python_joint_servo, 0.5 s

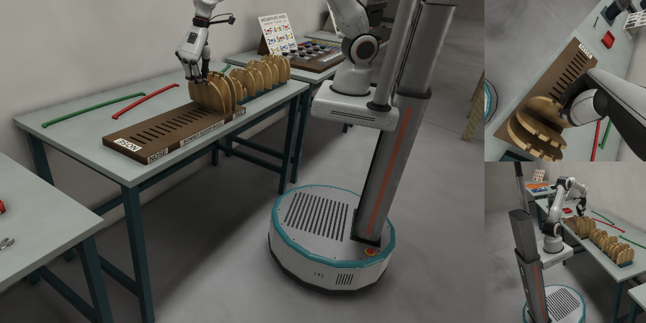R joints -25 31 84 -152 -63 137, 616 276 979, -1 -40 -92, 21 90 -39, 3, tips 21 55 177, 33 80 177, 8 79 177, -14 61 79, -31 60 72. Torso joints 537. Base. Camera 26 1444 1381, 28 -81 -51, -93 -36 6
arm.servo_j([-0.430, 0.541, 1.464, -2.651, -1.097, 2.384])
arm.gripper.move(0.003)
arm.move_thumb(0.021, 0.055, 0.177)
arm.move_index(0.033, 0.080, 0.177)
arm.move_middle(0.008, 0.079, 0.177)
arm.move_ring(-0.014, 0.061, 0.079)
arm.move_little(-0.031, 0.060, 0.072)
torso.move(0.537)
base.move(0.000, 0.000, 0.000)

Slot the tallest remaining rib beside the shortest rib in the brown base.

arm.servo_j([-0.373, 0.469, 1.583, -2.530, -0.998, 2.200])
arm.gripper.move(0.000)
arm.move_thumb(0.022, 0.069, 0.172)
arm.move_index(0.032, 0.073, 0.175)
arm.move_middle(0.008, 0.073, 0.175)
arm.move_little(-0.030, 0.059, 0.073)
